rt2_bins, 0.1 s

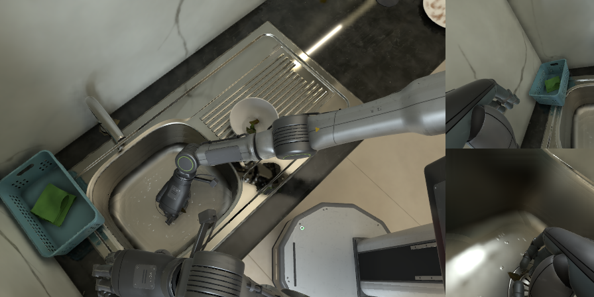R 712 -141 6, -2 7 -100, 52 85 5, 12, tips 20 35 127, 21 77 130, 7 52 88, -12 48 79, -25 46 71. L 723 54 500, 9 -3 -100, -100 1 -9, 114, tips 18 13 147, 25 -124 148, 5 -124 149, -15 -125 145, -33 -123 122. Camera 598 69 1201, -2 -35 -94, -100 -4 4

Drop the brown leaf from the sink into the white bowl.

0 129 129 128 130 131 120 228 128 128 128 128 128 128 128 128 128 128 128 128 128 128 128 128 128 128 128 128 128 0 128 128 128 128 128 128 128 128 128 128 128 128 128 128 128
